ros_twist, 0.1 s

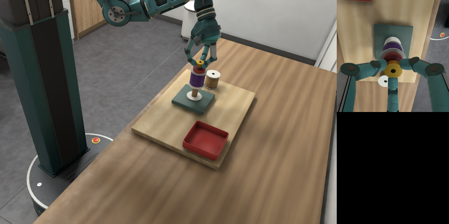R 473 223 997, -1 0 -100, -94 34 1, 26, tips 0 -21 151, 19 11 151, -18 11 151. Base. Camera 845 -594 1520, -38 65 -65, 82 57 9

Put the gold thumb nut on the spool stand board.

twist: {linear: {x: -0.001, y: 0.002, z: 0.013}, angular: {x: 0.01, y: -0.01, z: 1.04}}
gripper: {position: 0.011}
thumb: {thumb_x: 0.000, thumb_y: 0.000, thumb_z: 0.000}
index: {index_x: 0.000, index_y: 0.000, index_z: 0.000}
middle: {middle_x: 0.000, middle_y: 0.000, middle_z: 0.000}
cmd_vel: {linear: {x: 0.000, y: 0.000}, angular: {z: 0.00}}
